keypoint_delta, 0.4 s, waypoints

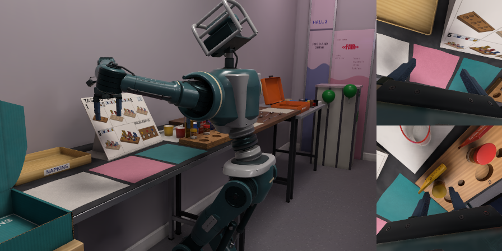R 30 324 1667, 1 100 0, 91 -1 42, 47. L -332 220 1348, 0 100 0, 52 0 86, 110. Base. Camera 1263, 0 19 98, 100 0 0

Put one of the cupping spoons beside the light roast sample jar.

R499444509501499496497499504 B500500500
